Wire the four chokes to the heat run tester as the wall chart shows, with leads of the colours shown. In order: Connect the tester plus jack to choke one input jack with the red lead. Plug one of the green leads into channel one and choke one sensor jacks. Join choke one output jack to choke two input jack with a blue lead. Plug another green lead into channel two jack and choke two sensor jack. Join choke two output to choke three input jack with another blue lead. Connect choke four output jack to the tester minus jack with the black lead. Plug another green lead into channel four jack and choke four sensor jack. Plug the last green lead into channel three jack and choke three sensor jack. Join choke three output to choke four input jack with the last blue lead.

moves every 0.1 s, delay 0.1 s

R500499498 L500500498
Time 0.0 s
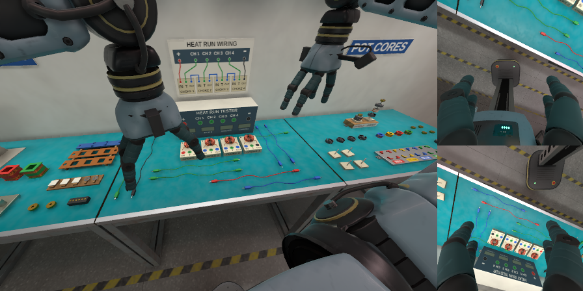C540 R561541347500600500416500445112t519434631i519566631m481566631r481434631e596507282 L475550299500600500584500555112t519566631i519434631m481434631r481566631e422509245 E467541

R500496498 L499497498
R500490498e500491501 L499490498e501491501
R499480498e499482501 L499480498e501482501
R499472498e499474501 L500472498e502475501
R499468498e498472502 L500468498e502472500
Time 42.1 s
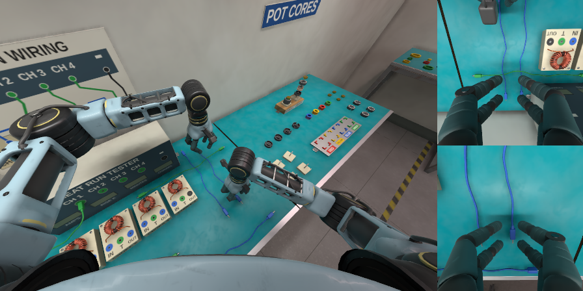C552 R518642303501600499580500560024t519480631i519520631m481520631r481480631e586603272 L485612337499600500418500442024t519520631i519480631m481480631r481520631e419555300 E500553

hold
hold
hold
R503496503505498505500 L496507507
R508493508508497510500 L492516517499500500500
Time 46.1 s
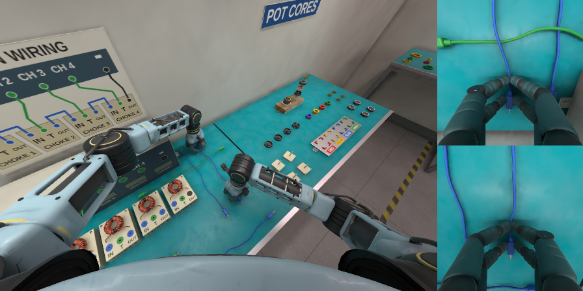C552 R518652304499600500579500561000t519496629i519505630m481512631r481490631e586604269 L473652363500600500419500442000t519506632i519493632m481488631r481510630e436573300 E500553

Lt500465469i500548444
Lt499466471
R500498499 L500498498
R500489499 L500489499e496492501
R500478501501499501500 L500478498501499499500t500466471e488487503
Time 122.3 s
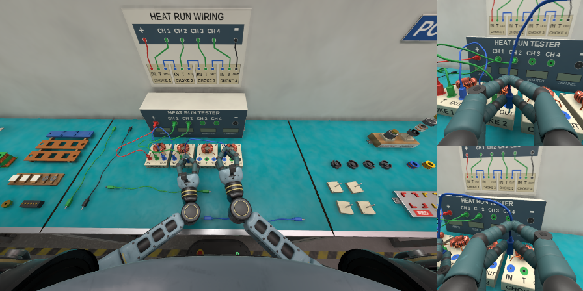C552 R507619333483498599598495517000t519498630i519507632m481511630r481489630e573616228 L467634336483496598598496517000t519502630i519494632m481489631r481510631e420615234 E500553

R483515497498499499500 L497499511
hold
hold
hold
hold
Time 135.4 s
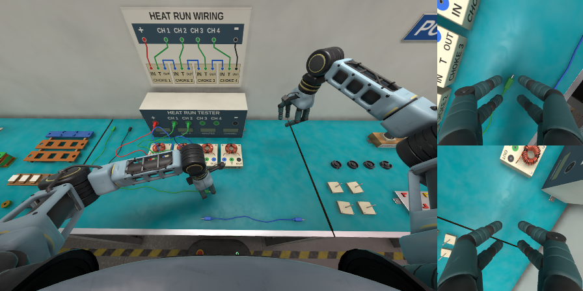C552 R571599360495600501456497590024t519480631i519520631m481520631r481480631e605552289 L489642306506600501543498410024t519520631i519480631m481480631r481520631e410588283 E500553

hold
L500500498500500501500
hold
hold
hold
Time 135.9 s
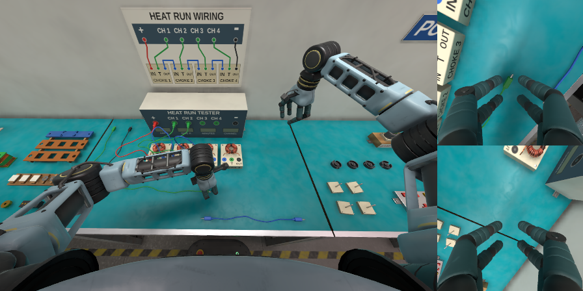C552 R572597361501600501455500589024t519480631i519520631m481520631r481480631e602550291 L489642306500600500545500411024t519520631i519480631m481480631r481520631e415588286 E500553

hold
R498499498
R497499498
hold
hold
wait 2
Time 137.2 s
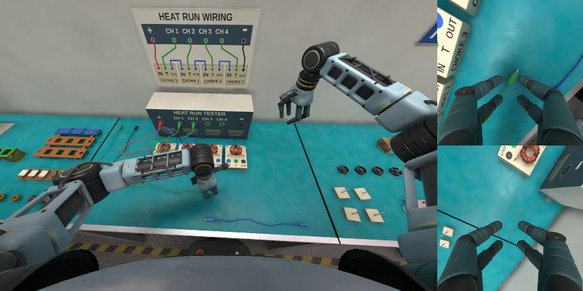C552 R571597362500600501455499589024t519480631i519520631m481520631r481480631e601551292 L489642306500600500545500411024t519520631i519480631m481480631r481520631e415588286 E500553

B518512552
B520514559
B522515566
B524516571
B525517575
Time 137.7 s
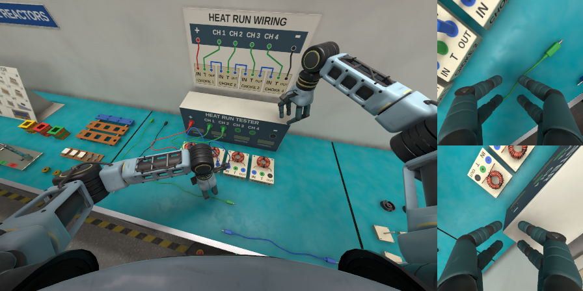C552 R571598361501600501455500589024t519480631i519520631m481520631r481480631e601551291 L489642306500600500545500411024t519520631i519480631m481480631r481520631e415588286 E500553

B526519578
B527519580
B527519580
B527519580
B526518579
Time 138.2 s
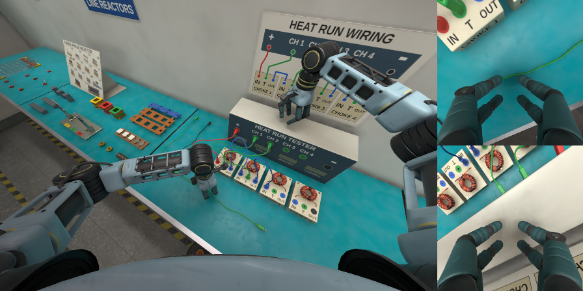C552 R572598361501600501455500589024t519480631i519520631m481520631r481480631e599550295 L489642306500600500545500411024t519520631i519480631m481480631r481520631e412588284 E500553

B525517576
B524517572
B523516567
B521514561
B518512555
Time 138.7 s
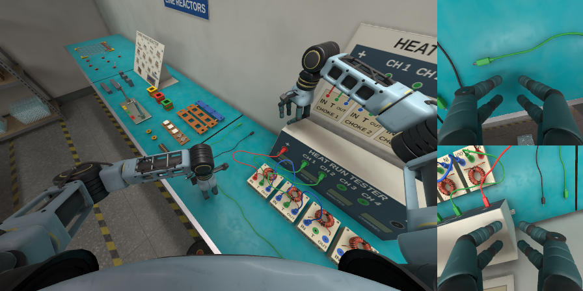C552 R572598361501600501455500589024t519480631i519520631m481520631r481480631e602550291 L489642305500600500545500411024t519520631i519480631m481480631r481520631e415588285 E500553

B516511547
B513509539
B511506530
B507504521
B504503512
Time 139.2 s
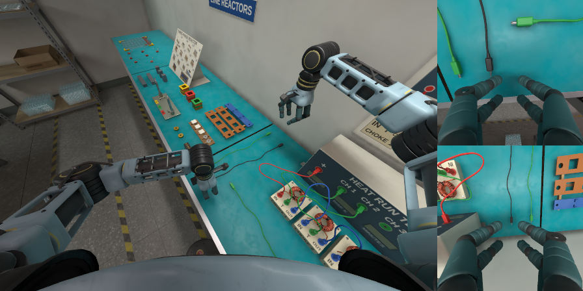C552 R572597361501600501455500589024t519480631i519520631m481520631r481480631e602550291 L489642305500600500545500411024t519520631i519480631m481480631r481520631e415588285 E500553

hold
hold
hold
hold
hold
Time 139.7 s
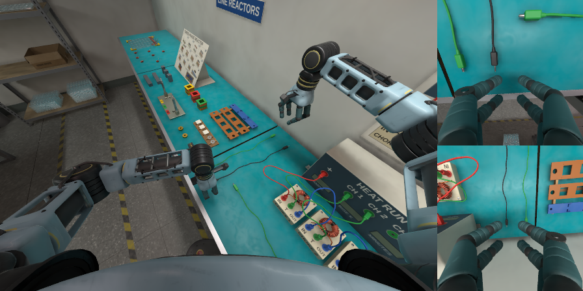C552 R572597361501600501455500589024t519480631i519520631m481520631r481480631e602551291 L489642306500600500545500411024t519520631i519480631m481480631r481520631e415588286 E500553

hold
hold
hold
hold
R503515503 L504496505
R507532507500501500500 L509493512
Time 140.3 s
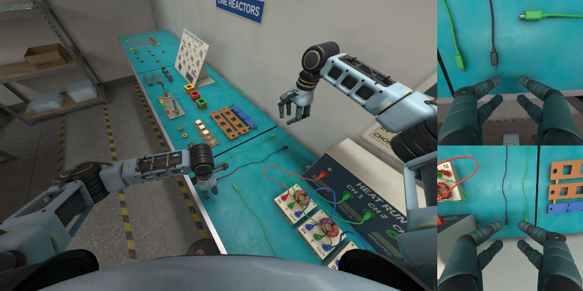C552 R572597361501600501455500589024t519480631i519520631m481520631r481480631e602551291 L489642306500600500545500411024t519520631i519480631m481480631r481520631e415588286 E500553

R510550510 L515492519
R511561512 L519492523500499500500
R509567514501500499500 L521492525
R507568512502500499500 L521492525501499500500
R514564501502499499500 L518494522
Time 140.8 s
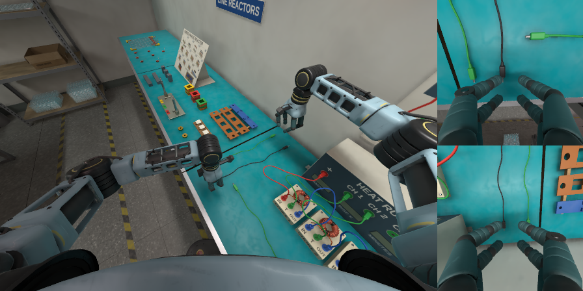C552 R575620367501600500456500590024t519480631i519520631m481520631r481480631e597560293 L496639314500600499545499411024t519520631i519480631m481480631r481520631e425587291 E500553

R522557487501498500500e506520492 L515498518
R523546482500498501500 L510506511
R518534484 L506513505
R509520490 L502512501
L499507500
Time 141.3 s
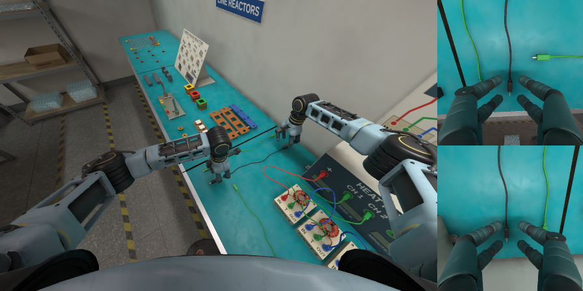C552 R583641363500600500454500589024t519480631i519520631m481520631r481480631e599567290 L501641321500600500546500411024t519520631i519480631m481480631r481520631e430587292 E500553

hold
R499500499 L498501499
hold
hold
hold
hold
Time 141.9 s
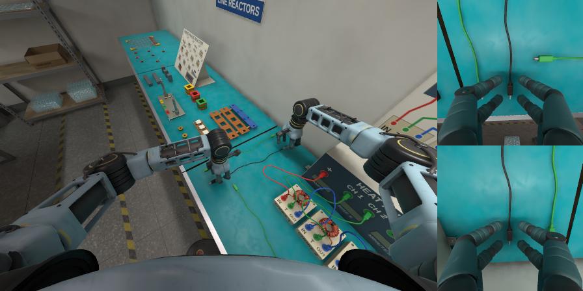C552 R584642363500600500454500589024t519480631i519520631m481520631r481480631e599567290 L501642321500600500546500411024t519520631i519480631m481480631r481520631e430587292 E500553

R499498498 L498499498
hold
hold
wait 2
R499507499 L498507499
R499514499 L498515500
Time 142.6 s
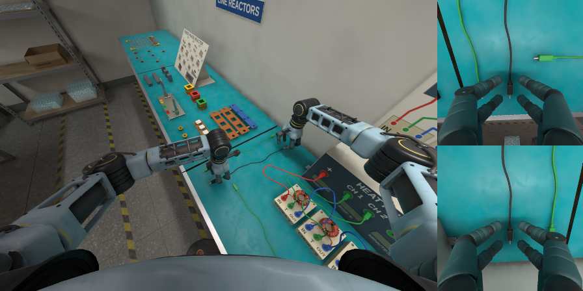C552 R584642362500600501454500589024t519480631i519520631m481520631r481480631e600567289 L501642321500600500546500411024t519520631i519480631m481480631r481520631e430587292 E500553

R499520499499500500500 L498521500
R499520499 L498522500
R499518499 L498520499
R499515499t500505500i500496500m500495500r500505500 L498517499t500494500i500505500m500505500r500495500
R499510499 L499512498
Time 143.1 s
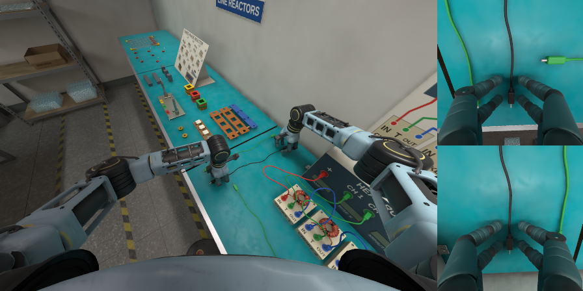C552 R584650363500600499454501589024t519480631i519520631m481520631r481480631e596571291 L501651321500600500546500411024t519520631i519480631m481480631r481520631e430589290 E500553

R499505499t500505500i500496500 Lt500494500i500505500m500505500r500495500
Rt500505500i500496500m500495500r500505500 Lt500494500i500505500m500505500r500495500
Rt500505500i500496500m500495500r500505500 Li500505500m500505500r500495500
Rt500505500i500496500 Lt500494500i500505500m500505500r500495500
Rt500505500i500496500m500501500r500499500 Lt500494500i500505500m500500499r500499500
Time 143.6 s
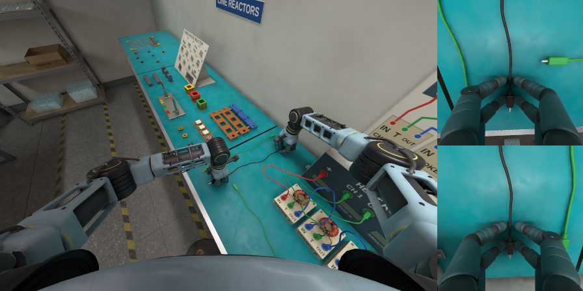C552 R584652363500600500454500589009t519489631i519514631m481513631r481486631e595572292 L501652321500600500545500411008t519512631i519488631m481487631r481514632e431591290 E500553

Rt500505500i500496500m500501500r500499500 L498503501t500494500i500505500
Rt500505500i500496500 Lt500494500i500505500m500499500
Rt500505500i500496500 Lt500494499i500505500
Rt500505500i500496500 Lt500493499i500506499
Rt500506500i500495500 Li500507499
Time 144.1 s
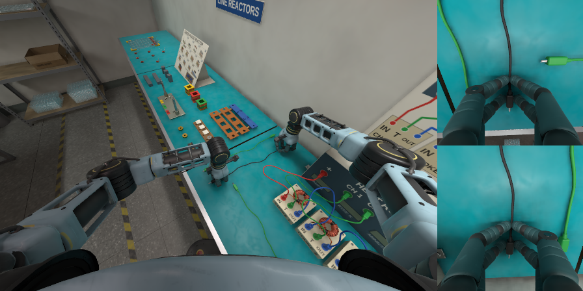C552 R584652363500600500454500589000t519495632i519510631m481514631r481485631e595572292 L501652321501600500545500411000t518507632i519491632m481485631r481514632e431590290 E500553

Rt500505499i500494499 Lt500490495i500513494m500511496r500488495
Ri500492499 Lt500474484i500536476m500534480r500466479
Ri500495498m500499499r500501499 Lt500463470i500548452m500547459r500453458
Rt500520488i500472483m500474487r500526487 Lt500460465i500550443m500549450r500451450
Rt500534475i500456462m500457468r500543468 Li500549444
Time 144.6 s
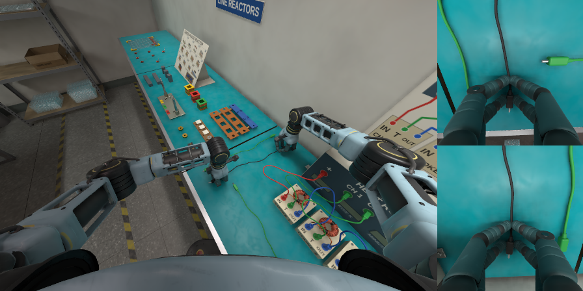C552 R584652363500600499454500589000t519495633i519510633m481514631r481486631e595572292 L501652321501600500545500411000t518505631i519494631m481489631r481511631e431590290 E500553

Rt500540464i500450444m500451451r500548452 Lt500463468i500547446
Lm500548451
Rt500537466
Rt500536467i500452446
R499498499 L498500500
R499489499 L498492500
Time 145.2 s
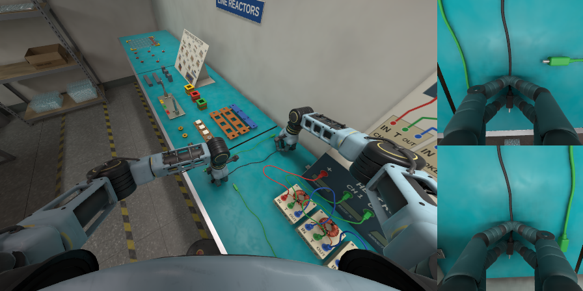C552 R584652363500600500454500589000t519499630i519508631m481511630r481489630e595572291 L501652321500600500546500411000t518503630i519495631m481489631r481510630e431590290 E500553

R497478500500499500500m500453452 L499482501500500499500e496492505
R487466505501497501500 L501471506502500493500e488489505
R475458509501494502500 L503466511504502485500
R466456510501490503500 L505468512505505476500
R464457508501487503500 L506474510506509470500
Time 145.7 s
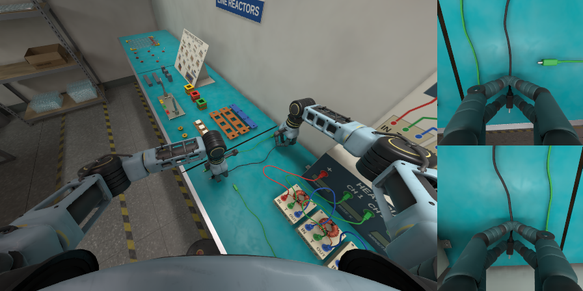C552 R579641365499600500450499587000t519499630i519508631m481511630r481489630e596568291 L501644323510599503545498411000t518503630i519495631m481489631r481510630e427588291 E500553

R467461502500486502500 L508481504508511467500
R472465496499485502500e498485504 L509486499510512466500
R477467491499485501500 L508489495513511466500
R480469487499485500500 L507491492515509466500
R481471484499484499500 L505493491517505467500
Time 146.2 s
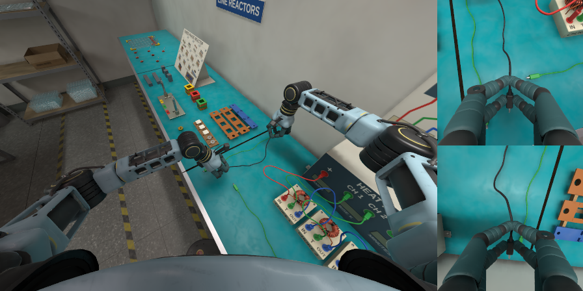C552 R566625364496600500432498573000t519499630i519508631m481511630r481489630e597561293 L507636324558581511526494404000t518503630i519495631m481489631r481510630e409592279 E500553

R480472482500483499500 L503495490519501467500
R478472480500482499500 L501496489520495468500
R476471479501482499500 L499497487520490469500
R472470478502481500500 L498497482519486470500
R469468479502481500500 L499497475517483470500
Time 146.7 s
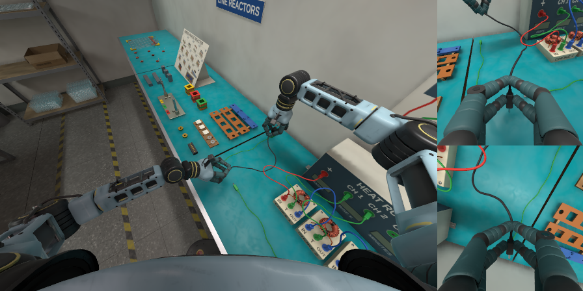C552 R558614357498600500417498556000t519499630i519508631m481511630r481489630e599558292 L508633321583546530530507405000t518503630i519495631m481489631r481510630e400596264 E500553

R465465480502480500500 L502494464514481469500
R463463480502480500500 L506490454511479469500
R463461479501479500500e491482508 L509483444507476471500
R467460478499479500500e489482509 L510478440503473475500
R476464480497481499500 L505477446500471483500
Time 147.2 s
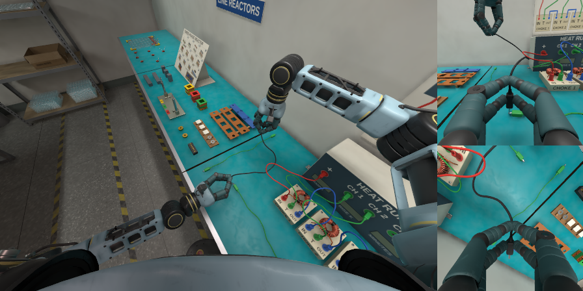C552 R542597349498600502404497527000t519499630i519508631m481511630r481489630e598551294 L511627303579501562562502421000t518503630i519495631m481489631r481510630e404606231 E500553

R485470482495484498500 L499480458498473491500
R493481489496490499500 L496487474497480496500
hold
R499497498
hold
